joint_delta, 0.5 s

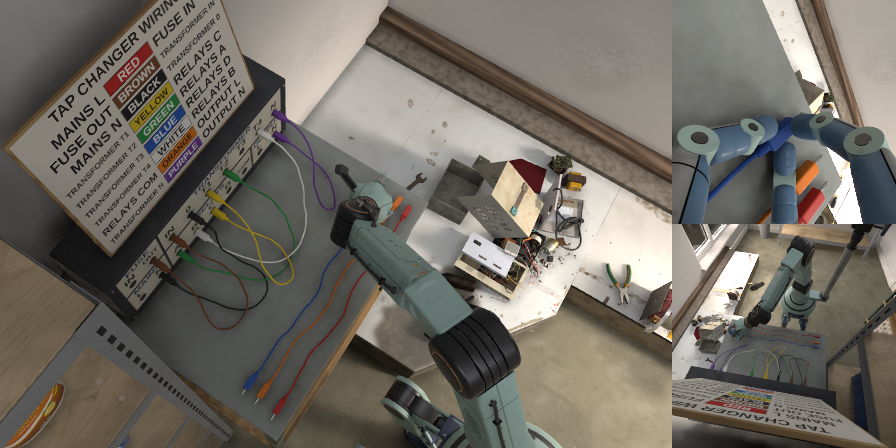R joints 24 12 100 -51 42 155, 472 -356 18, 10 -69 -72, -81 -47 34, 13, tips 0 -14 146, 12 7 147, -13 8 147. Torso joints 20. Base. Camera 298 244 1246, 16 -36 -92, -84 -54 7

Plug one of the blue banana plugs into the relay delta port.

R500502499501502498487t500514491i482489488m521487486 B500500500
